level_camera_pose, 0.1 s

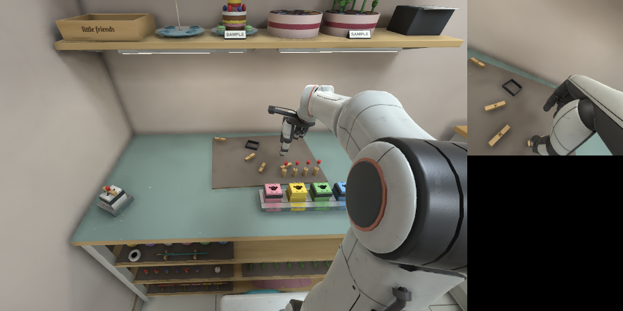R 202 494 631, -11 99 1, 19 1 98, 40, tips 21 24 176, 21 108 178, 9 62 105, -14 57 94, -30 55 84. Base. Camera 621, 0 66 75, 100 0 0
R550624408489599501519501598040t500500500i500500500m500500500r500500500l500500500 B500500500

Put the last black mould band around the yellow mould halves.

R543627419488599503525500597040
